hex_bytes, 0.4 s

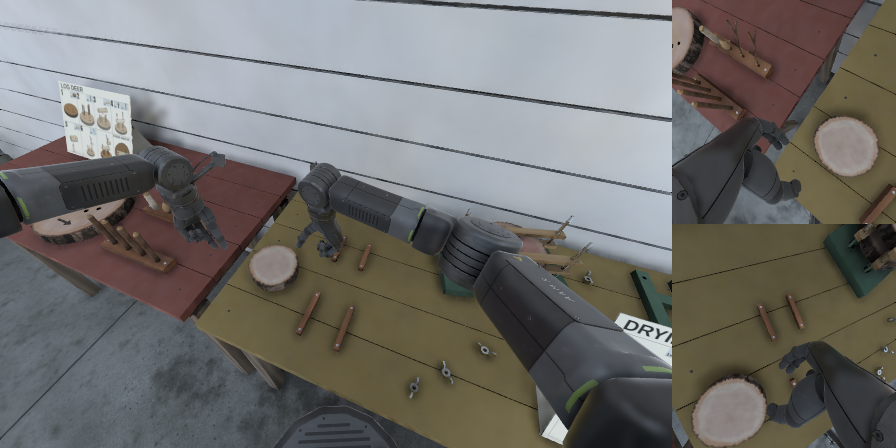R -63 556 432, -58 81 -7, 80 59 13, 54, tips 15 12 124, 24 81 125, 7 81 126, -10 40 66, -21 39 60. L -288 516 414, 44 81 -38, 60 -58 -55, 54, tips 15 -12 124, 23 -81 125, 7 -81 125, -10 -40 66, -21 -39 60. Base. Camera 686, 0 73 68, 100 0 0

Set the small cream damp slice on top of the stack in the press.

7CC7489D89749FCA9E70C8008008008008008008008008008008008008008008009CB6BD9F669FB294286E9800800800800800800800800800800800800800800800800800800
